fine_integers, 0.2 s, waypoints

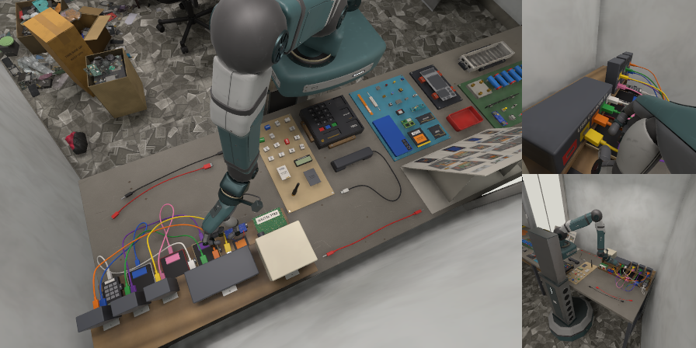R 391 -384 914, 53 2 -85, 3 -100 0, 10, tips 18 29 107, 18 65 108, 7 43 74. Base. Camera 520 -355 1690, -33 18 -93, 40 92 3
39097,-38351,91426,-30097,-452,-8579,1007,1763,2892,10651,1766,6478,10753,659,4320,7377,0,0,0

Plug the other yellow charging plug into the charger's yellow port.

39097,-38356,91215,-30102,-438,-8567,604,1763,3392,10651,1766,5978,10753,660,4391,7318,3,0,3
